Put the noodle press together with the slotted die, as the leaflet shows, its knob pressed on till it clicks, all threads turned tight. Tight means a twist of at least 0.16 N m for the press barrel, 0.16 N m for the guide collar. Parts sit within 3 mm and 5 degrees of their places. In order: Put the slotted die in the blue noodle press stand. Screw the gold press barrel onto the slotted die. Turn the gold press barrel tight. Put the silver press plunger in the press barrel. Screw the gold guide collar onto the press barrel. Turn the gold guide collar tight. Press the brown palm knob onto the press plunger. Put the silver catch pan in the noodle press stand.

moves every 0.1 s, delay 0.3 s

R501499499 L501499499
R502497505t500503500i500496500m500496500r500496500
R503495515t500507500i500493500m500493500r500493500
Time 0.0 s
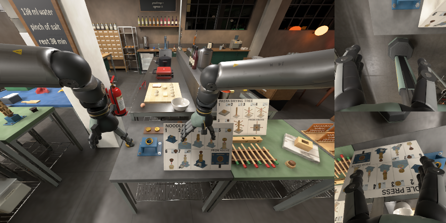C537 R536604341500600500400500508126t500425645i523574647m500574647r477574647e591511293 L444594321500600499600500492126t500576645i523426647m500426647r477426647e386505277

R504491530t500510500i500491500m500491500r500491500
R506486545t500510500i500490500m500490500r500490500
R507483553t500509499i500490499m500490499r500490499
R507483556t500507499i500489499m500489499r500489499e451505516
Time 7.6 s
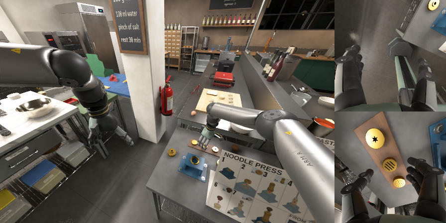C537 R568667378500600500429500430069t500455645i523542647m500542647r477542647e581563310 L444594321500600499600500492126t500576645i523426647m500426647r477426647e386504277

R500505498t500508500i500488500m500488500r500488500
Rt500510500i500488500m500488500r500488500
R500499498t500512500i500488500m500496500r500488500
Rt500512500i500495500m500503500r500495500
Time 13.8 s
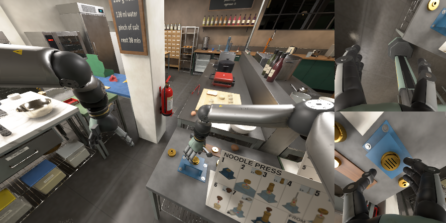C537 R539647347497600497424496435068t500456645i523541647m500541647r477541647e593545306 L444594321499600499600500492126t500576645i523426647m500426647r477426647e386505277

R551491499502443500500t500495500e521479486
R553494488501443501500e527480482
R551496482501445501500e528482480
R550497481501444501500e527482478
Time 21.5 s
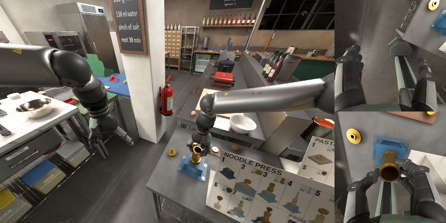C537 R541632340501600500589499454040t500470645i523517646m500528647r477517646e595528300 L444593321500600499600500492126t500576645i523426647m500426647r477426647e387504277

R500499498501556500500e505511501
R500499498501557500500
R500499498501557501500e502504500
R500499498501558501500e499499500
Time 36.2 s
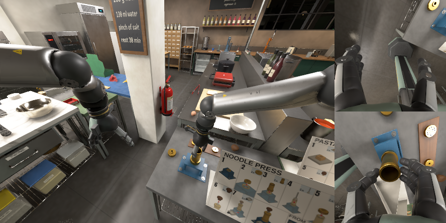C537 R541633340501600501565498576044t500468645i523528646m500529647r477528646e591522299 L444594321500600499600500492126t500576645i523426647m500426647r477426647e387505277

R501499499501555501500t500520494i500493498m500490498r500493498
R502499499501557500500t500519494i500493498m500487497r500493498
R502499499500557500500i500495499m500485497r500495499e504510502
R502499499500557500500t500518495i500496500r500497500
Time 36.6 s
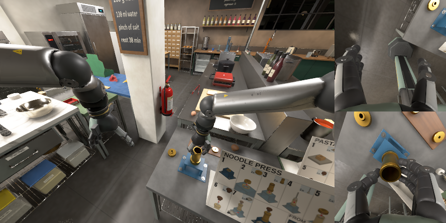C537 R540633340500600501599499513041t500471644i523523645m500530647r477522645e595527300 L444594321500600499600500492126t500576645i523426647m500426647r477426647e387505277

R502499498501557500500t500516495i500497500r500498500
R502499498501557500500t500515496i500498500m500486497r500499500
R502499498501557501500t500514496m500487497e504510501
R502499497501557501500t500513497i500499500m500488498r500500501e502506501
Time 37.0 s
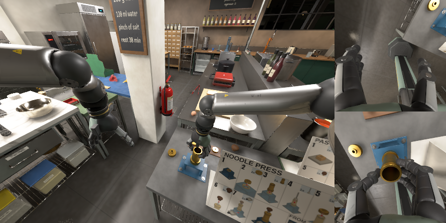C537 R541633340501600501567500426040t500471644i523521645m500530647r477520645e596532301 L444594321500600499600500492126t500576645i523426647m500426647r477426647e387504277

R501499497501555501500t500512497r500501500e498500501
R501500498501558500500i500501500m500489498r500501500
R500500498501557500500t500511497e500503501
R500500498501557501500m500490498e499499500
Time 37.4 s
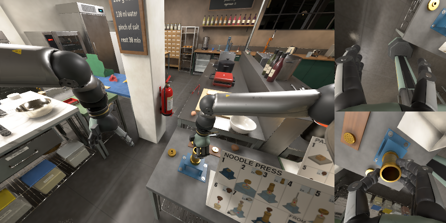C537 R541633340501600501488501401041t500471645i523521645m500530647r477521645e597534301 L444594321500600499600500492126t500576645i523426647m500426647r477426647e386504277

R500499498501557501500
R500499498501556501500e498500501
R500500499500555500500i500499500e497498501
R499499499500556500500t500512497e497502502
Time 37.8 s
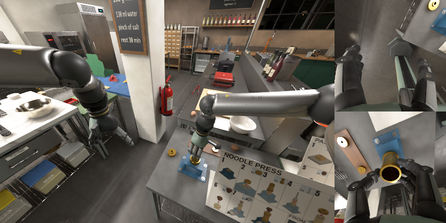C537 R541633340501600501422501437041t500471645i523522645m500530647r477521645e598535301 L444594321500600499600500492126t500576645i523426647m500426647r477426647e386504277

R499499499501557500500m500488498r500499500e498500501
R499500499501556500500
R499499499501557500500e498499501
R500499500501557500500e497498501
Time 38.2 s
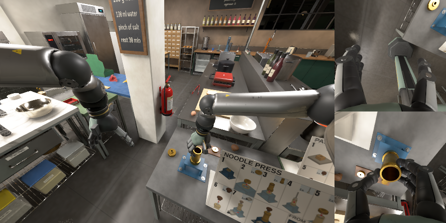C537 R541633340501600501404501527041t500471645i523522645m500530647r477521645e597534301 L444594321500600499600500492126t500576645i523426647m500426647r477426647e386505277

R500500500501556500500
R500499500501555501500e498501501
R500499501501546501500e497495500
R501500501501535500500t500511498m500490498
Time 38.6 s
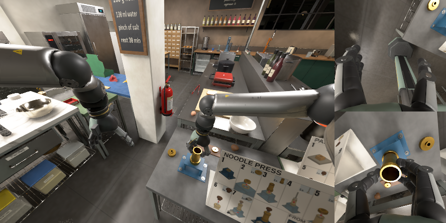C537 R541633340501600501448500586041t500471645i523522645m500529647r477521645e598536301 L444594321500600499600500492126t500576645i523426647m500426647r477426647e387505278

R501499501500520500500r500501500
hold
Rt500510497
Ri500501500m500491498
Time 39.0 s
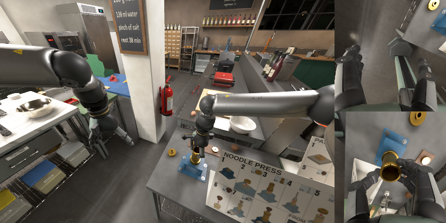C537 R541633340501600501500499600041t500470645i523522645m500529647r477521645e598535301 L444594321500600499600500492126t500576645i523426647m500426647r477426647e387505278

Rt500508498m500493499
R501499500501499500500t500503500i500501500m500498500
R501498500501497500500t500500501m500501500
R501498500500495500500t500499500r500501500
R501499500500493500500i500501500m500501500
R501500499500483500500t500500499m500501500r500502500
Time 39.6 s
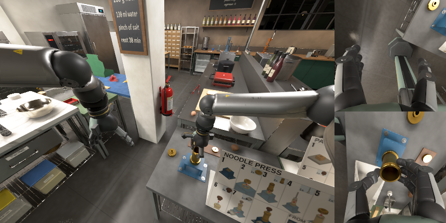C537 R541633340501600501499499600042t500469645i523523645m500530647r477522645e598535301 L444594321500600499600500492126t500576645i523426647m500426647r477426647e387505277

R501499499500472500500t500498499i500503500m500503500r500504500e496494500
R500500499500458500500t500494500i500509501m500507500r500510501
R500500499500446500500t500493500i500511501r500511501e493489500
R500500498499443499500t500495500m500503500
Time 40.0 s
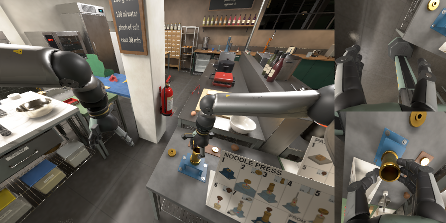C537 R541633340501600501474499596046t500467645i523524645m500531647r477524645e597534301 L444594321500600499600500492126t500576645i523426647m500426647r477426647e386504277

R500499498499442499500t500499500
R500499498499442500500i500503500r500502500e492489499
R501499499500441500500
R501499499500441500500
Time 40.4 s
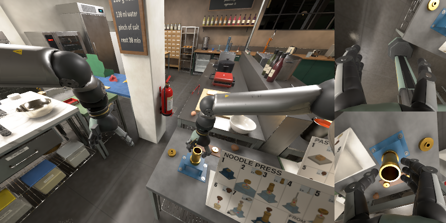C537 R540633340501600501416500554057t500461645i523534646m500536647r477534646e595529301 L444594321500600499600500492126t500576645i523426647m500426647r477426647e386505277

R500499498499442500500e490487499
R500499498499441500500
R501499499500442500500
R501499499500442500500e496496500
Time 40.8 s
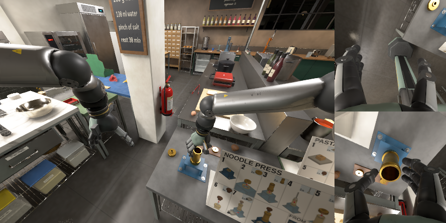C537 R540633340501600501405501468056t500462645i523535646m500536647r477535646e592523299 L444593321500600499600500492126t500576645i523426647m500426647r477426647e386504277

R501499499500441499500e498499501
R501500499500442499500e500502501
R501500499500443500500
R501499499500453500500e502504501
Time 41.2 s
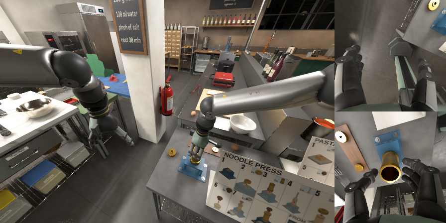C537 R541633340501600501475501403056t500462645i523536646m500536647r477535646e590521299 L444594321500600499600500492126t500576645i523426647m500426647r477426647e387505277

R501499499500463500500e507512503
R501500498500481500500
R501499499500493500500
R500499499
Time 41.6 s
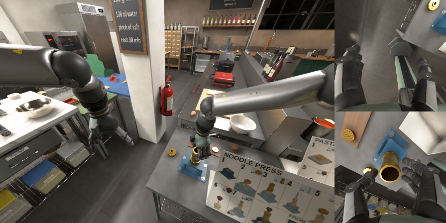C537 R541633340501600501540501409056t500462645i523536646m500536647r477535646e592522299 L444594321500600499600500492126t500576645i523426647m500426647r477426647e387504277

hold
hold
hold
R501499499500501500500t500504500i500497501m500496500r500497501
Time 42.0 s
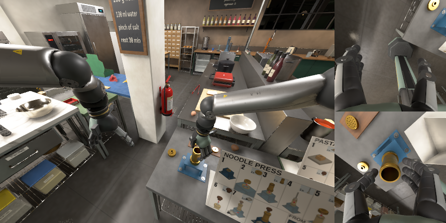C537 R541633340501600501551501414056t500462645i523536646m500536647r477535646e592523299 L444594321500600499600500492126t500576645i523426647m500426647r477426647e386505277

R501499499500503500500t500507500i500493501m500493500r500493501
R500499499500504500500t500510500i500490500m500490500r500490500
R500500499500506500500t500511500i500493500m500489500r500495500
R501500498500516500500t500502500i500494500m500494500r500494500
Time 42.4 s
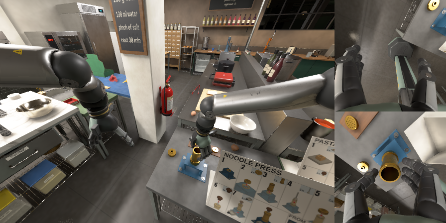C537 R541633340501600501549500413051t500465645i523533647m500533647r477532647e592523299 L444594321500600499600500492126t500576645i523426647m500426647r477426647e386505277

R501500498500527500500t500504499i500498500m500497499r500498500
R501500498501535500500t500512496i500495498m500493497r500495498
R500500499501540500500t500520494i500493498m500490497r500493498
R500500498500542501500t500521493i500492497m500488497r500492497
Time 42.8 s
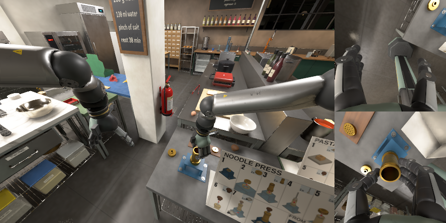C537 R541633340501600501521501402042t500469646i523525647m500529647r477525647e593525300 L444594321500600499600500492126t500576645i523426647m500426647r477426647e387505277

R500499498500542501500t500520494i500494498m500486497r500493498
R500499497501542500500m500485497
R500499498501543500500r500495499e501508502
R499499498500542500500
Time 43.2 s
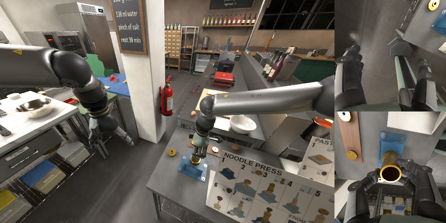C537 R541633340501600501458501409040t500471645i523520645m500530647r477520645e595530300 L444594321500600499600500492126t500576645i523426647m500426647r477426647e386505277

R499499498500543500500m500484497
R499499499501541501500
R499499499501542501500e501508502
R499499499501543500500
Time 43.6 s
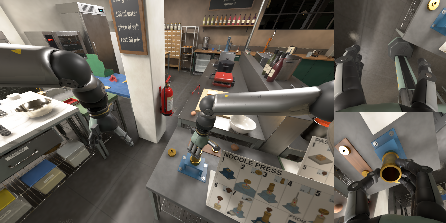C537 R541633340501600501416501446040t500471645i523520645m500530647r477520645e597533301 L444593321500600499600500492126t500576645i523426647m500426647r477426647e386504277

R499499499501543500500e497498501
R499499500501542500500
R499499500500541500500e498503502
R499499500500542501500e496497501
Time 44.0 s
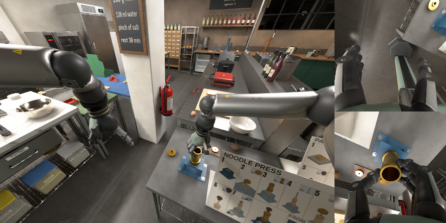C537 R541634340501600501400501507040t500471645i523520645m500530647r477520645e597535301 L444594321500600499600500492126t500576645i523426647m500426647r477426647e386505277

R500499500501543500500
R500499500501543500500e499502501
R500499499500495500500
hold
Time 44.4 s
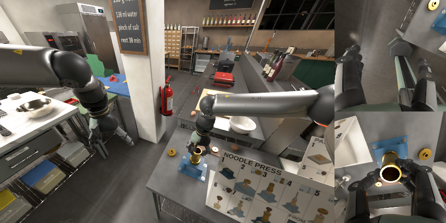C537 R541634340501600501423500564041t500471645i523520645m500530647r477520645e597535301 L444594321500600499600500492126t500576645i523426647m500426647r477426647e386505278

hold
hold
hold
R498499499500509500500
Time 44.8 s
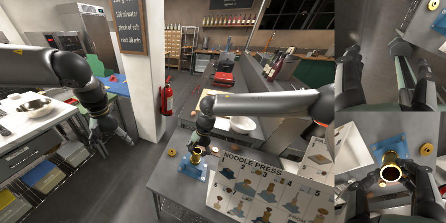C537 R541634340501600501421500561041t500471645i523520645m500531647r477519645e597534301 L444594321500600499600500492126t500576645i523426647m500426647r477426647e386505277

R497499500500518500500
R497499500500521500500
R497499500500520500500i500498500m500484495e497501502
R498499500500513501500
hold
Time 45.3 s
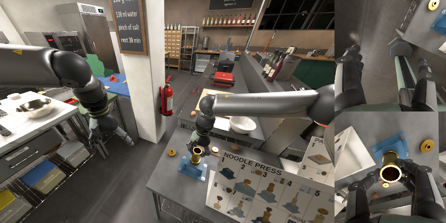C537 R540634340501600501432500574041t500471645i523519645m500530647r477520645e597536302 L444594321500600499600500492126t500576645i523426647m500426647r477426647e386505277

hold
Rt500515496i500500501m500488497r500495499
R498498500t500505499i500501500m500496499r500498500
Rt500499500m500501500r500501500
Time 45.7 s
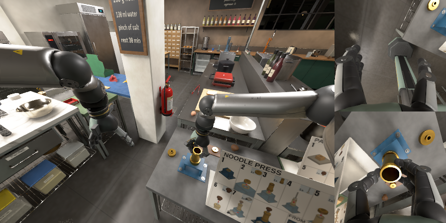C537 R540634340501600500444500583041t500471645i523518645m500530647r477521646e597535301 L444594321500600499600500492126t500576645i523426647m500426647r477426647e386505277

R498497500
R499497500i500501500m500501500r500501500
R500496500t500501500i500502500m500501500r500501500
R502489503t500499499i500504500m500503500r500503500
R507482508500501500500t500495500i500510501m500507500r500510501
R523479517500502500500t500491500i500516502m500509500r500514501e503484493
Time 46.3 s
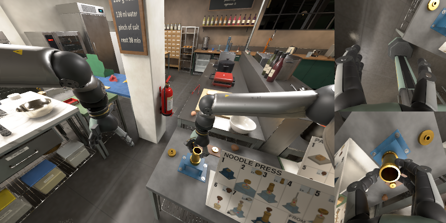C537 R540632340500600500444500583045t500467645i523520645m500531647r477522646e597535301 L444594321500600499600500492126t500576645i523426647m500426647r477426647e386505277

R541481523t500490499i500515501r500513500e508479488
R554487517500502500500t500495500m500503500r500508500e519487484
R560495505500502500500t500499500i500505500r500504500e528497481
R561501495501502500500t500502500e533501477
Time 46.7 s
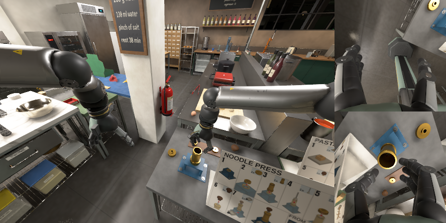C537 R550625347501600500446500584060t500460645i523533646m500539647r477534646e600528298 L444594321500600499600500492126t500576645i523426647m500426647r477426647e387505277

R561503489501502500500
R559505485500502500500i500501500r500501500
R558507482499502500500
R558508480500502499500
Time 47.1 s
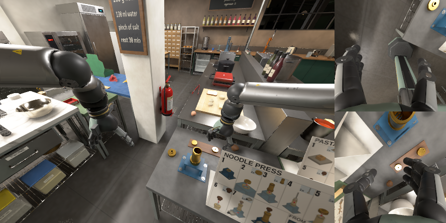C537 R576625347500600501449499586062t500459645i523538646m500539647r477538646e614528287 L444594321500600499600500492126t500576645i523426647m500426647r477426647e386505277

R557510480500502499500
R555513479500502500500
R551516479500502500500
R537517483500502499500
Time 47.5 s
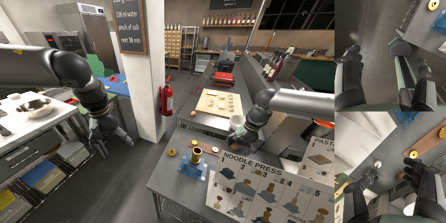C537 R605629339500600500452500588062t500459645i523538646m500539647r477538646e628533274 L444594321500600499600500492126t500576645i523426647m500426647r477426647e386505277

R523516489500502499500
R508509495
hold
R499499499
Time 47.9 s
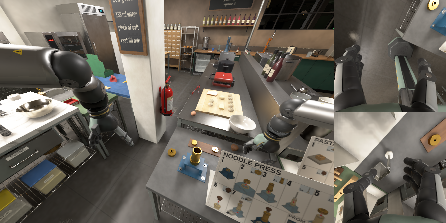C537 R618636333500600500454500589062t500459645i523538646m500539647r477538646e635539265 L444594321499600499600501492126t500576645i523426647m500426647r477426647e386505278

hold
hold
R499499499
hold
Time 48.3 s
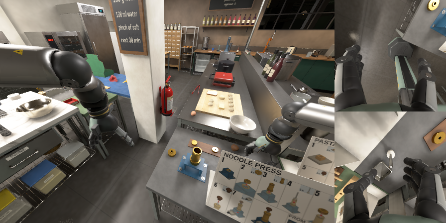C537 R619637333500600500454500589062t500459645i523538646m500539647r477538646e635540265 L444594321499600499600500492126t500576645i523426647m500426647r477426647e386505278

R497499500
hold
hold
hold
R501506499t500502500i500498500m500498500r500498500
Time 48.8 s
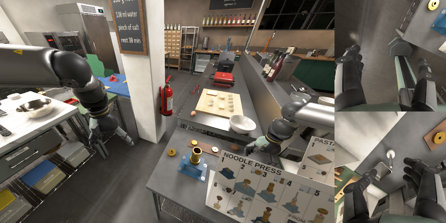C537 R619637333500600500454500589062t500459645i523538646m500539647r477538646e635540265 L444594321499600499600500492126t500576645i523426647m500426647r477426647e386505277

R502513500t500505500i500495500m500495500r500495500
R502520500499500501500t500509500i500491500m500491500r500491500e499513507
R501522501t500511500i500489500m500489500r500489500
R500520500t500512500i500489500m500488500r500489500
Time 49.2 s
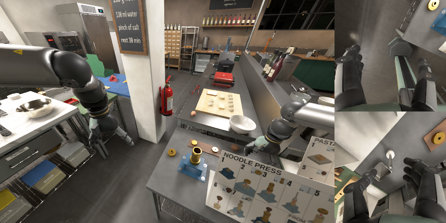C537 R619639333500600500454500589060t500460645i523538646m500538647r477538646e635541266 L444594321499600499600500492126t500576645i523426647m500426647r477426647e386505278

R499514499t500512500i500489500m500489499r500489500
R499508498t500507498i500497499m500496498r500497499e500508502
R499504498t500501500i500499500m500499500r500499500e500509502
Rt500502500i500498500m500497500r500498500
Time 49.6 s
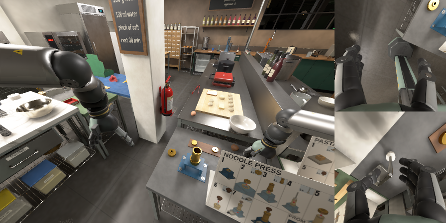C537 R619648333499600499454500589037t500471645i523526646m500526647r477526647e634545268 L444594321499600499600501492126t500576645i523426647m500426647r477426647e386505277

Rt500505499m500498500
Rt500517494i500492498m500492498r500492498
Rt500501500i500499500m500499500r500499500
Rt500500501i500499500m500499500r500499500
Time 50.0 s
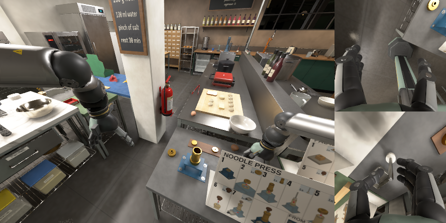C537 R619650333499600499454500589028t500476645i523522646m500522646r477522646e635548268 L444594321499600499600500492126t500576645i523426647m500426647r477426647e386505278

R500499499t500495503i500501501m500502501r500501501
R500500499t500501502i500497501m500497501r500497501
hold
Rt500504500i500496500m500496500r500495500
